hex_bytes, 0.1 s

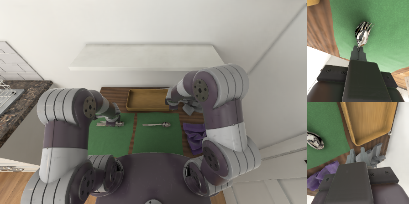R 129 595 438, 15 90 41, 1 -41 91, 18. L -269 650 343, -32 92 22, -1 23 -97, 5. Base. Head 0 52. Camera 697, 0 79 61, 100 0 0

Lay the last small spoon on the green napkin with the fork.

800800800800800800CDD80A80C810800800800F22800800800800800
